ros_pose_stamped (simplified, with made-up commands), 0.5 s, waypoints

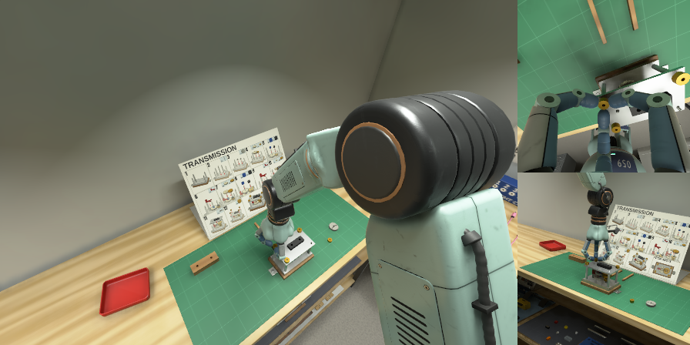R 420 108 88, 0 1 -100, -39 -92 -1, 17, tips 0 -17 132, 14 8 132, -14 8 132. Base. Camera 57 201 724, 75 -8 -66, -11 -99 0
pose: {position: {x: 0.4203, y: 0.1077, z: 0.0882}, orientation: {x: -0.980, y: 0.201, z: 0.000, w: 0.003}}
gripper: {position: 0.0168}
thumb: {thumb_x: 0.0000, thumb_y: -0.0168, thumb_z: 0.1319}
index: {index_x: 0.0143, index_y: 0.0080, index_z: 0.1320}
middle: {middle_x: -0.0139, middle_y: 0.0080, middle_z: 0.1323}
base: {forward: 0.0000, left: 0.0000, turn_left: 0.000}

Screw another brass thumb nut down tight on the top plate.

pose: {position: {x: 0.4200, y: 0.1077, z: 0.0883}, orientation: {x: -0.921, y: -0.389, z: -0.001, w: 0.003}}
gripper: {position: 0.0184}
thumb: {thumb_x: 0.0000, thumb_y: -0.0180, thumb_z: 0.1328}
index: {index_x: 0.0148, index_y: 0.0083, index_z: 0.1320}
middle: {middle_x: -0.0153, middle_y: 0.0087, middle_z: 0.1323}
base: {forward: 0.0000, left: 0.0001, turn_left: 0.000}
